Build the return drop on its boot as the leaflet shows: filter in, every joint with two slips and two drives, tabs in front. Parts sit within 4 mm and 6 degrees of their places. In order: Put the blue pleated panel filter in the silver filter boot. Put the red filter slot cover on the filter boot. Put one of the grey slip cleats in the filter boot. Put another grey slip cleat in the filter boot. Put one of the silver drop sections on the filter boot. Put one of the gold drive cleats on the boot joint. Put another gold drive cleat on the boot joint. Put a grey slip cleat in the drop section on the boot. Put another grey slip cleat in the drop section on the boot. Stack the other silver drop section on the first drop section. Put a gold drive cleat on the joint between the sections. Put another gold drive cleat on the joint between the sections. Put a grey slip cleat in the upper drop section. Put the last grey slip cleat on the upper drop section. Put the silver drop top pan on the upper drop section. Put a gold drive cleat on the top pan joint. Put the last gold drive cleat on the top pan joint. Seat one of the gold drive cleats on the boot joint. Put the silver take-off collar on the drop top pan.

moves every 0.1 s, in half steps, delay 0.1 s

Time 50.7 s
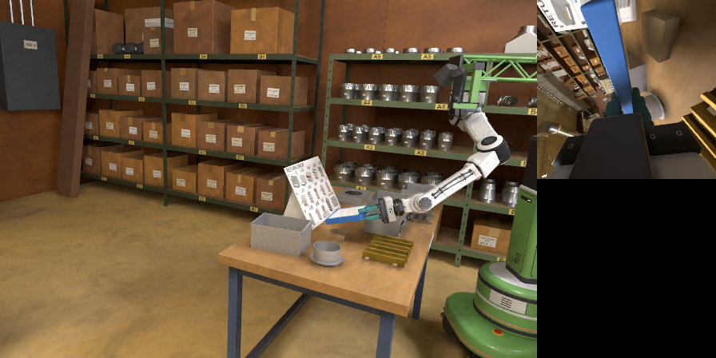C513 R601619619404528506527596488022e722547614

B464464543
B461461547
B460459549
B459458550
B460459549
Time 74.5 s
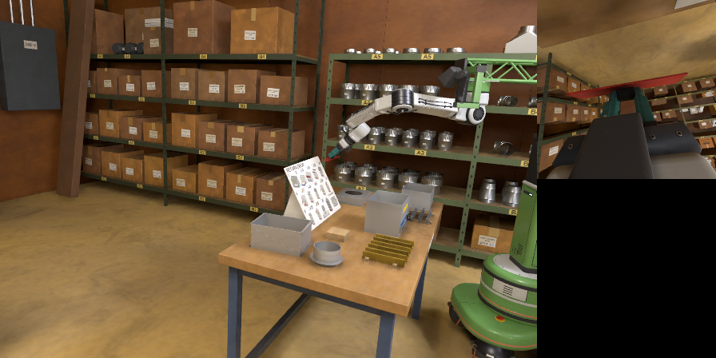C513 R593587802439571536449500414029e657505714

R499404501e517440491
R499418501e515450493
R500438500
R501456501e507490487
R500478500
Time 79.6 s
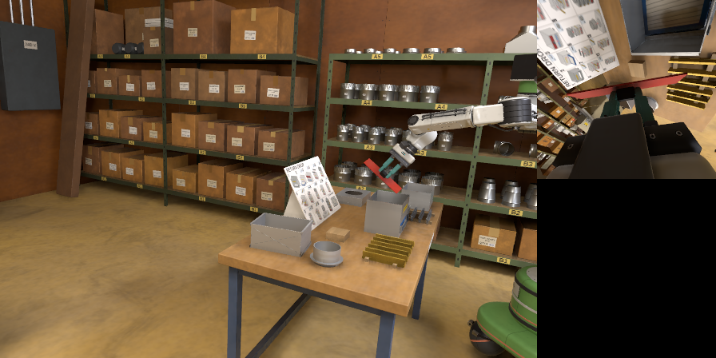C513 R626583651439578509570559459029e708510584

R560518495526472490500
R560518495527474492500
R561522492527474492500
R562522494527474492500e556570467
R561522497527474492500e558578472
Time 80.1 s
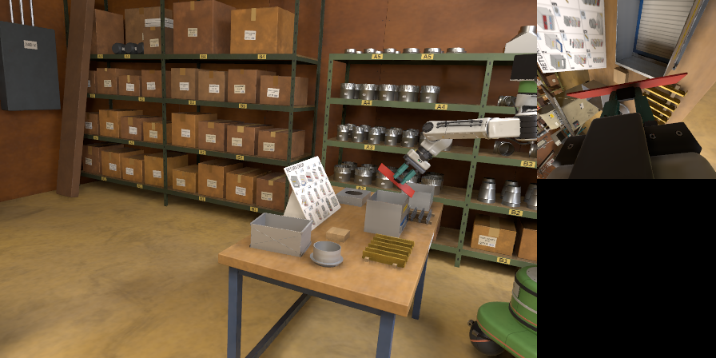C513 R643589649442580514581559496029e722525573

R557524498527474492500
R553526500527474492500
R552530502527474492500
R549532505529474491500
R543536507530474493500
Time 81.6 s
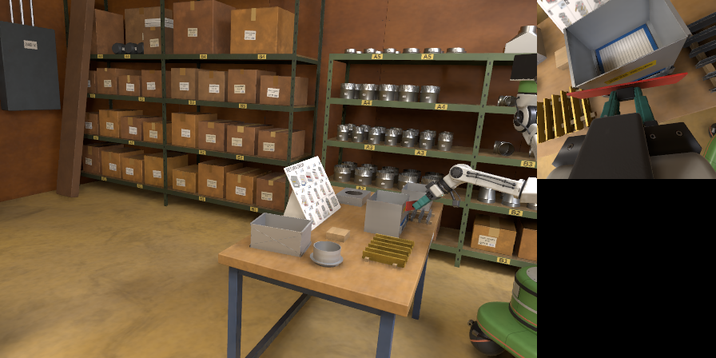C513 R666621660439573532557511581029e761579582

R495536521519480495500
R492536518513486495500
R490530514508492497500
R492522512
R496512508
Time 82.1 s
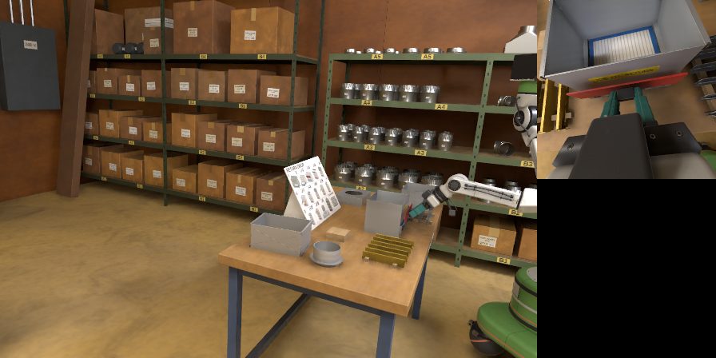C513 R664630664438571533547500588029e763587590

R497506503
hold
hold
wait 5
R501498497
hold
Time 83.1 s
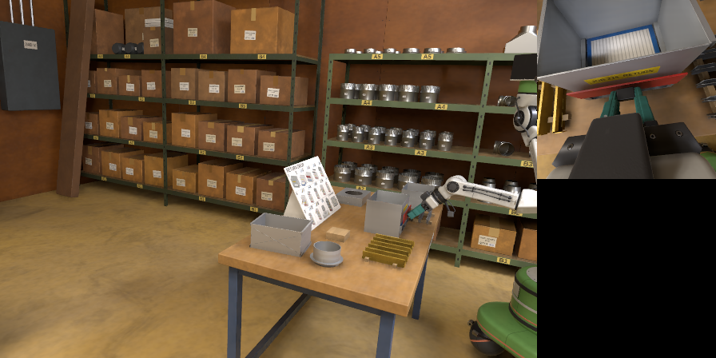C513 R664630664438571533547500588029e763587590

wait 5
R499500503
R495500504501500502500
R491502505
R489502504
R489504504500502500500
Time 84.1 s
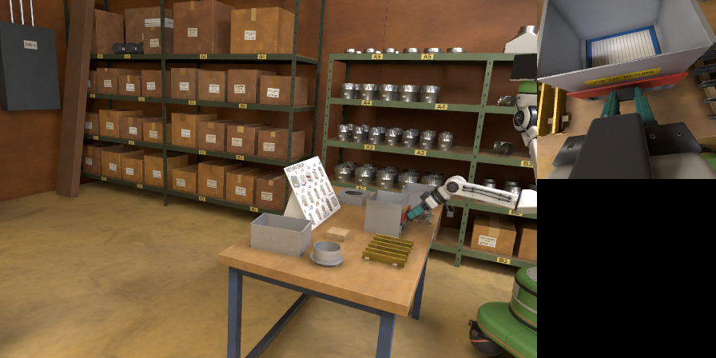C513 R662631665437570533547500588029e762588591

R492504503
R496506501
R499510503
R499512503
R499512503
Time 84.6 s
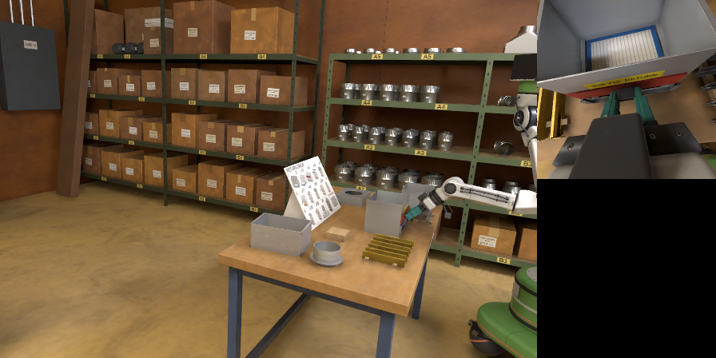C513 R661633665437571533547500588029e761589591

R501512502
R500498500500500500500
hold
R500496500502500499500
hold
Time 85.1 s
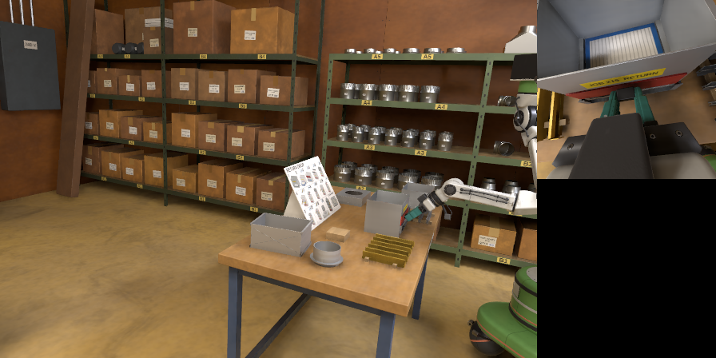C513 R661633665438571533548501588029e761588591

hold
hold
R502492499
R506486498
R506484498
R506486498502502499500
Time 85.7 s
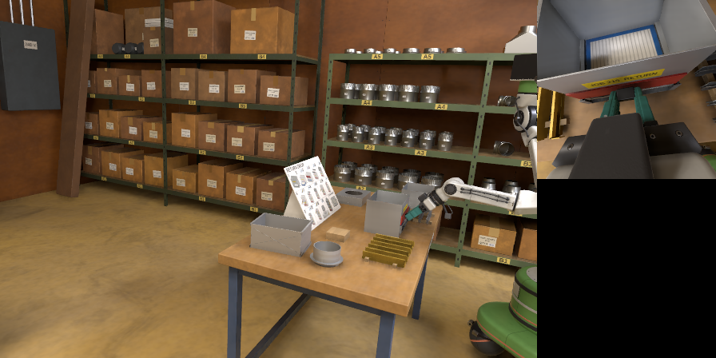C513 R662632665437570534548500588029e762588591

hold
R502496499500500500500
hold
hold
hold
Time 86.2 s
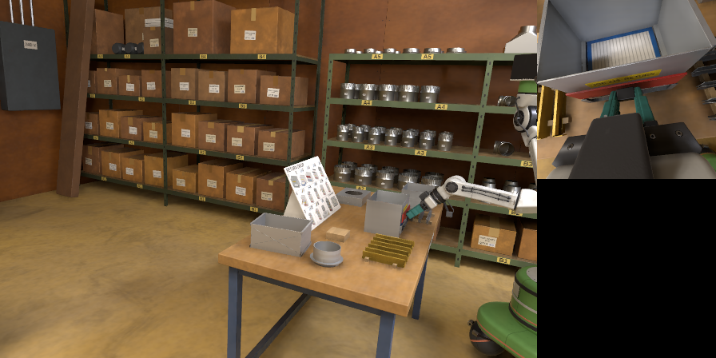C513 R662630665438570534548500588029e762587590

R500500500
hold
hold
hold
hold
hold
hold
R498498501
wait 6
R499502503
R497504503502500499500
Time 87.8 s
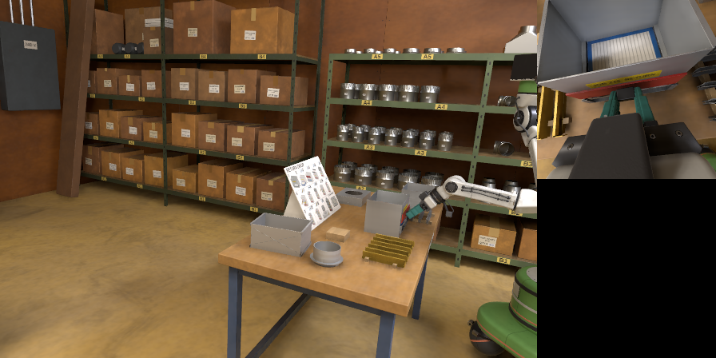C513 R662631665438570534548500588029e761587590

R495506504
R495508504
R497510503
R499510503
R499510503
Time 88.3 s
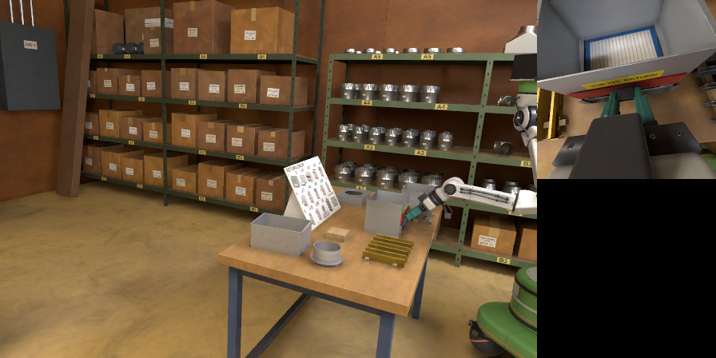C513 R661633665438570534548499588029e761588591

R501510502
R501512502
R499512503
R499512503
R500510500
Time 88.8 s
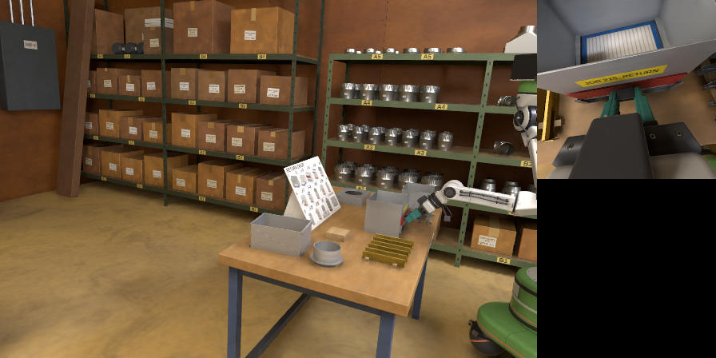C513 R661636666438570535548499588029e761589592

R500512500
R500512500
R501510502
R501510502
R500512500
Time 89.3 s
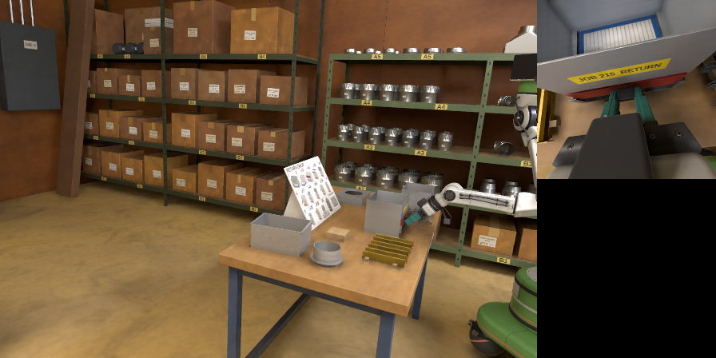C513 R661639666438570535548499588029e761589592

R500512500
R500506500500502500500
hold
hold
R500502500500500500516
hold
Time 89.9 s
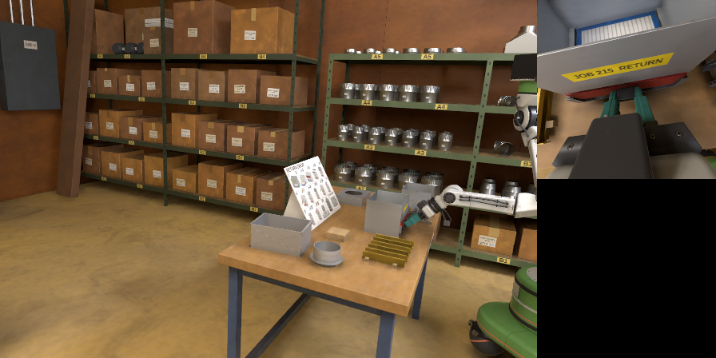C513 R661640666438570535548499588029e761589592

hold
hold
hold
hold
hold
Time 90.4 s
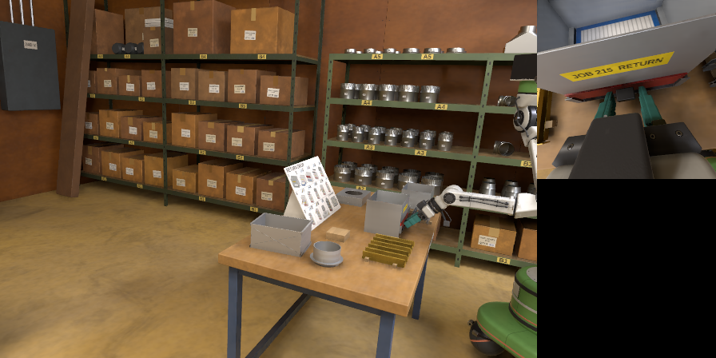C513 R661641666438570535548499588045e761589592

hold
R514482493
R529466485500502500477
R537458484497504499500
R538460492492508496500
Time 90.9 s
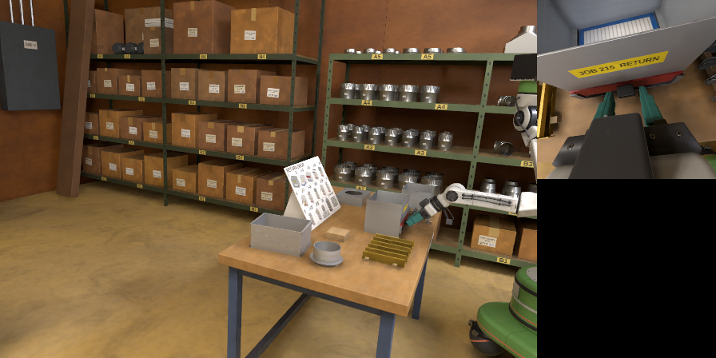C513 R665636664438570535549499587045e765586588

R536460504485516495500
R536464517481524494500
R535468530476528494500
R532468539474530493500
R530468546474530493500
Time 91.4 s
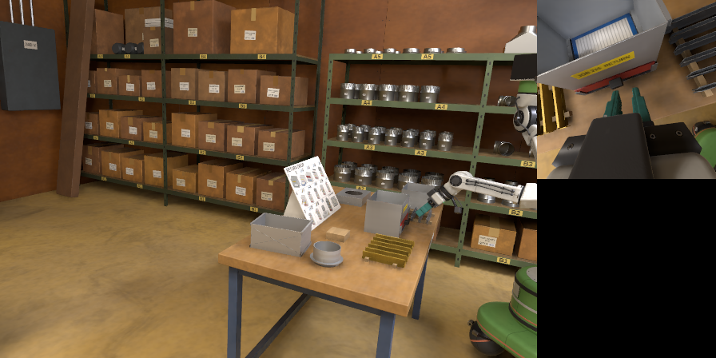C513 R675627667448578534564510576022e756579583

R530472551476530492500
R526474552476528492500
R523476551474528493500
R521480550474530493500
R517484547474530493500
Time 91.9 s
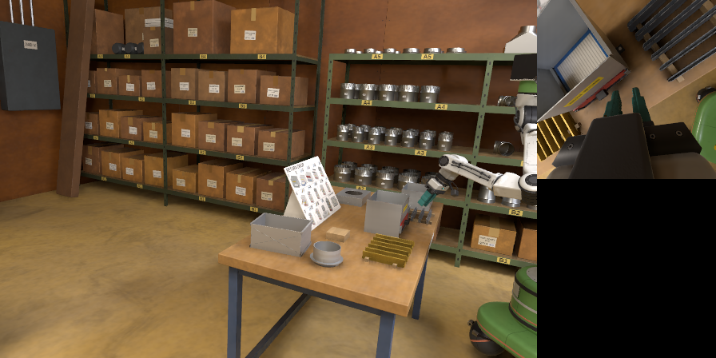C513 R682620680462589526583520552022e732575589

R512488543474528493500
R509492541476528492500
R504496539476528492500
R499500539474528493500
R494504541474530493500
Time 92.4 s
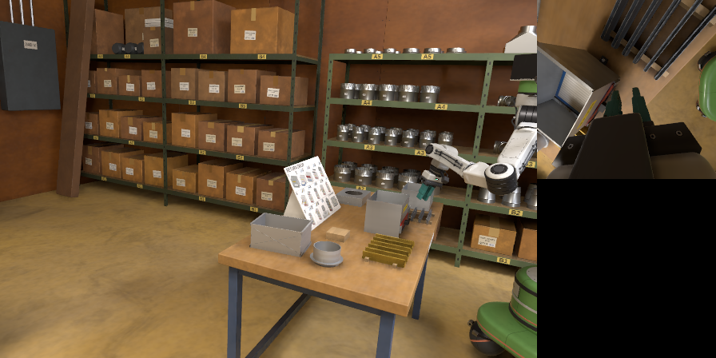C513 R684618690472595515594523527022e714570600

R488508543476530492500
R481514547476528492500
R476520551474528493500
R470524556475530495500
R463526561476530494500
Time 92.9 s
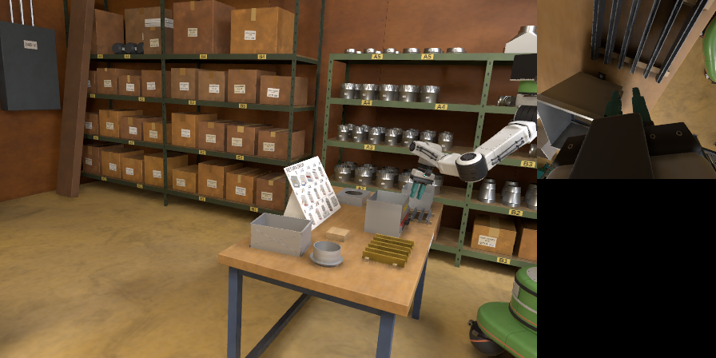C513 R680621704482598496598518492022e694563626

R462530563476528494500
R459532562476528494500
R460532558476528494500
R462530553476528494500
R468524542479526495500
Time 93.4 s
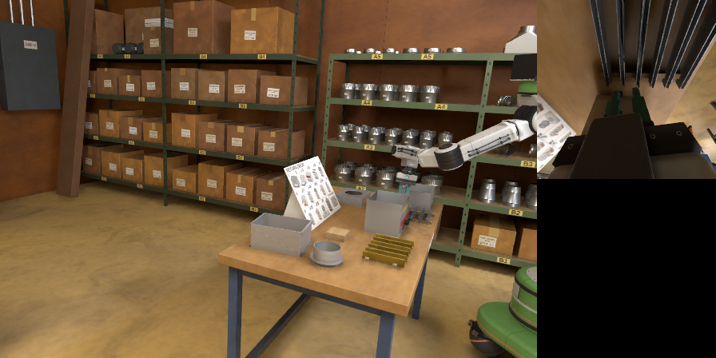C513 R669629720485596478593507464022e687558654

R475520531483520495500
R483518523491512499500
R487516518
R493510509500502500500
hold
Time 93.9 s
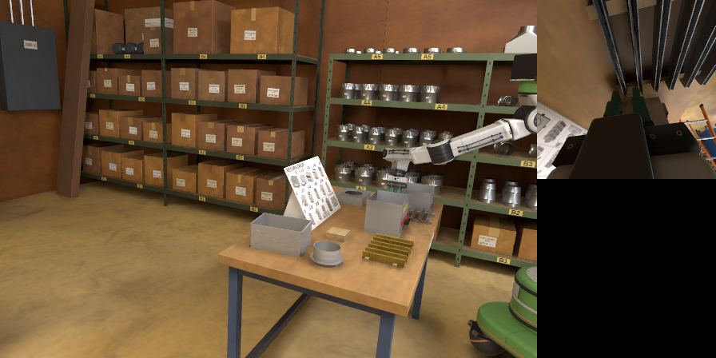C513 R664635727484594470588500452022e688558666

hold
hold
hold
R498516501
R494534502
R496544501
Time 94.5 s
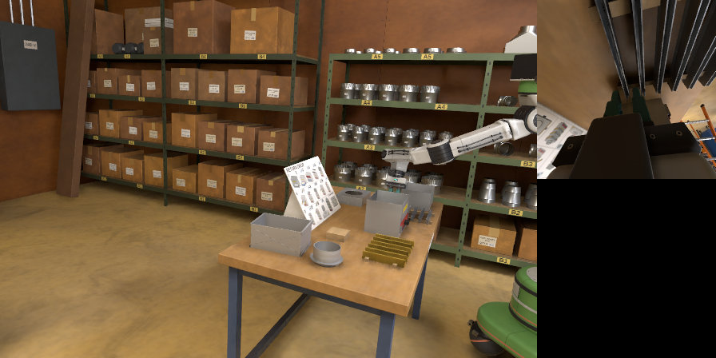C513 R664637727484594470588500452022e689559667

R497544499e508514516
R498538501
R500528500
R502516499
hold
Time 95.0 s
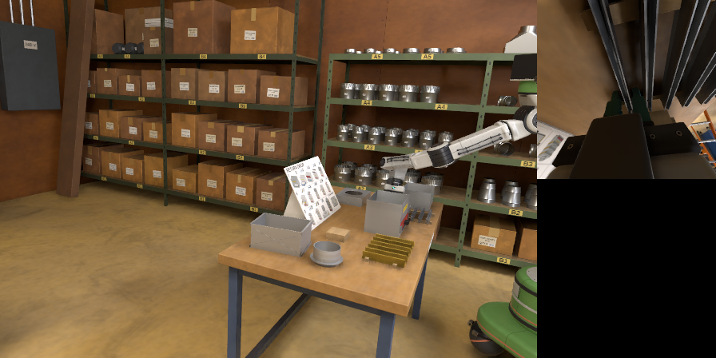C513 R663647727484594470588500452022e691562669

hold
R500498500500498500478
hold
hold
hold
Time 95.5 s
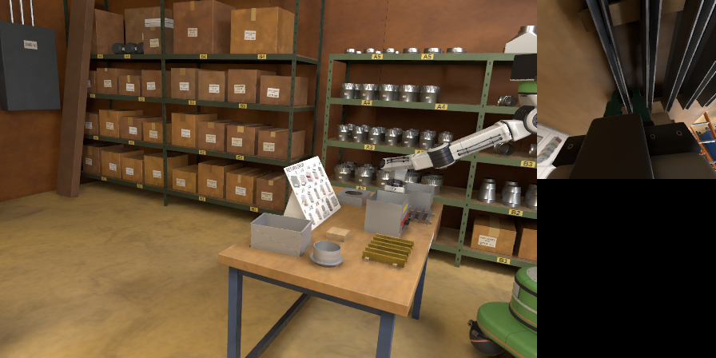C513 R663647727484594470588500453017e691562669

hold
hold
hold
hold
R500478500
R500454500
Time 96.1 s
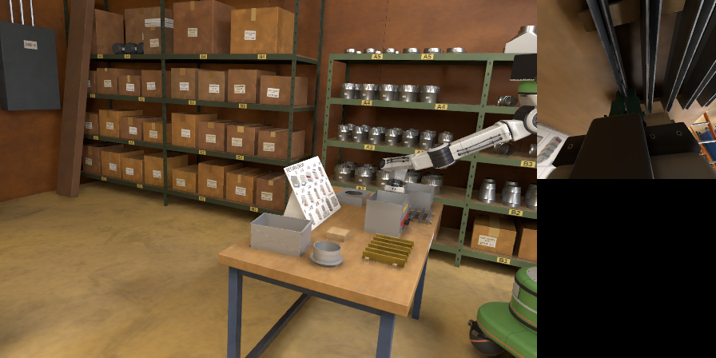C513 R663646727484594470588500453009e691562669

R498432501
R497422499498500501500
R492408496e477454483
R488402492500500500500e475448479
R479398484e476444475
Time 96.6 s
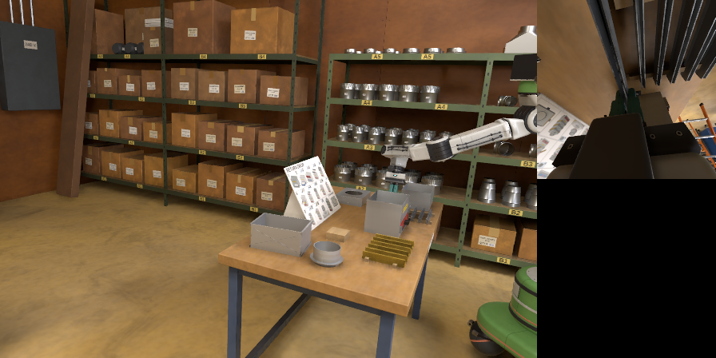C513 R661624726483594470588500453009e685552664

R475400477
R465410464
R456424450
R444444435
R439464427
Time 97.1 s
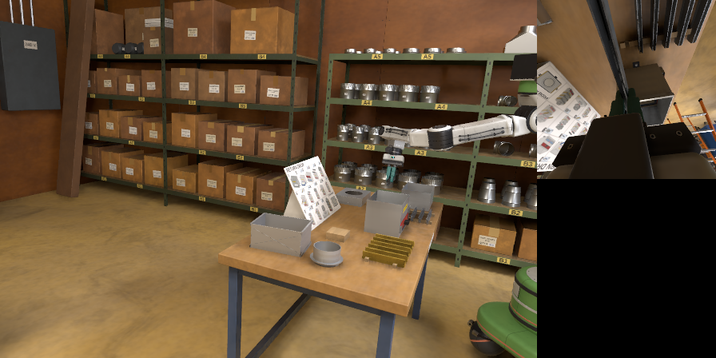C513 R651603715484594470588500453009e681540653

R436482419
R435494417
R435502415e503488445
R437508417e503490452
R438514419e506496457
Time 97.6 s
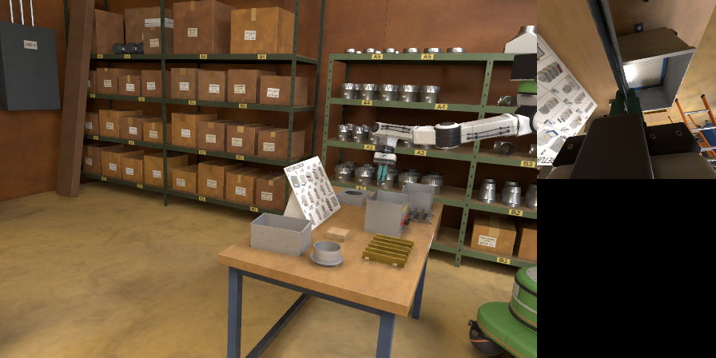C513 R634601694484594470588500453009e681537638

R442516423
R450516433
R458516445
R472512464
R483508478
